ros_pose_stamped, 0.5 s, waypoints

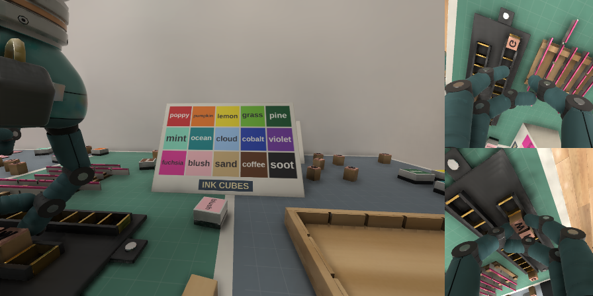R 284 194 37, -1 24 -97, -90 43 12, 0, tips 0 -14 146, 12 14 147, -12 -11 127. L 351 318 89, 0 0 -100, 96 29 0, 7, tips 0 21 145, 12 -20 147, -12 13 126. Base. Camera 183 8 124, 98 9 -19, 9 -100 0
right_pose: {position: {x: 0.2841, y: 0.1942, z: 0.0367}, orientation: {x: -0.525, y: 0.842, z: 0.107, w: 0.060}}
right_gripper: {position: 0.0000}
right_thumb: {thumb_x: 0.0000, thumb_y: -0.0143, thumb_z: 0.1459}
right_index: {index_x: 0.0115, index_y: 0.0140, index_z: 0.1471}
right_middle: {middle_x: -0.0115, middle_y: -0.0114, middle_z: 0.1270}
left_pose: {position: {x: 0.3508, y: 0.3178, z: 0.0886}, orientation: {x: 0.595, y: 0.804, z: 0.000, w: 0.001}}
left_gripper: {position: 0.0070}
left_thumb: {thumb_x: 0.0000, thumb_y: 0.0205, thumb_z: 0.1455}
left_index: {index_x: 0.0115, index_y: -0.0200, index_z: 0.1468}
left_middle: {middle_x: -0.0115, middle_y: 0.0129, middle_z: 0.1259}
base: {forward: 0.0000, left: 0.0000, turn_left: 0.000}

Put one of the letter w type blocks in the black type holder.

right_pose: {position: {x: 0.2841, y: 0.1941, z: 0.0368}, orientation: {x: -0.525, y: 0.842, z: 0.107, w: 0.060}}
right_gripper: {position: 0.0170}
right_thumb: {thumb_x: 0.0000, thumb_y: -0.0266, thumb_z: 0.1449}
right_index: {index_x: 0.0115, index_y: 0.0232, index_z: 0.1470}
right_middle: {middle_x: -0.0115, middle_y: -0.0132, middle_z: 0.1267}
left_pose: {position: {x: 0.3508, y: 0.3180, z: 0.0884}, orientation: {x: 0.595, y: 0.804, z: 0.000, w: 0.001}}
left_gripper: {position: 0.0068}
left_thumb: {thumb_x: 0.0000, thumb_y: 0.0212, thumb_z: 0.1455}
left_index: {index_x: 0.0115, index_y: -0.0199, index_z: 0.1469}
left_middle: {middle_x: -0.0115, middle_y: 0.0131, middle_z: 0.1259}
